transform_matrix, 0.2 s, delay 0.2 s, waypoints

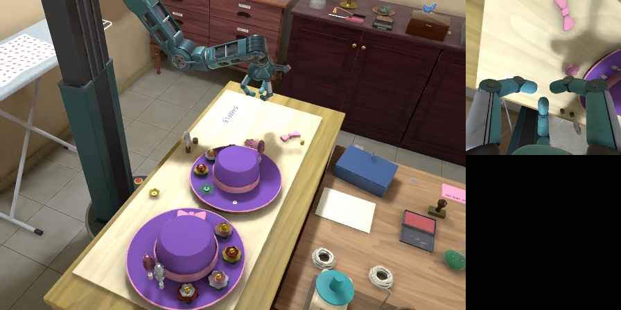R 552 44 163, 0 0 -100, -25 -97 0, 24, tips 0 -20 137, 18 10 136, -17 10 136. Base. Camera 699 -1196 1001, -13 72 -68, 97 23 5
matrix: 0.968 -0.250 0.003 0.552 -0.250 -0.968 0.002 0.044 0.002 -0.003 -1.000 0.163; gripper: 0.024; thumb: 0.000 -0.020 0.137; index: 0.018 0.010 0.136; middle: -0.017 0.010 0.136
base: 0.000 0.000 0.000

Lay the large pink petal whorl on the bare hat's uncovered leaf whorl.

matrix: 0.967 -0.254 0.001 0.552 -0.254 -0.967 0.003 0.045 0.000 -0.004 -1.000 0.163; gripper: 0.023; thumb: 0.000 -0.020 0.136; index: 0.017 0.010 0.136
base: 0.000 0.000 -0.078
